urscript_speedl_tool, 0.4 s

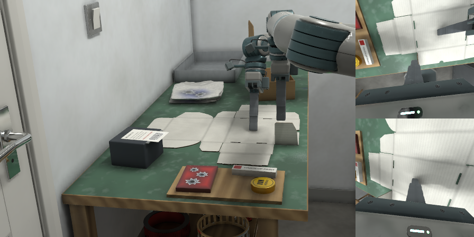R 204 527 1414, -11 91 -40, 23 42 88, 0. L 262 446 1271, 0 100 1, 25 -1 97, 0. Base. Camera 543, -2 32 95, 100 7 0

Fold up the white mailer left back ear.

speedl(in_tool([0.000, 0.000, 0.000, 0.00, 0.00, 0.00]), a=5) # right
rq_move(254) # right
speedl(in_tool([0.197, -0.072, 0.027, 0.00, 0.00, 0.00]), a=5) # left
rq_move(254) # left
set_base([0.000, 0.000, 0.000])
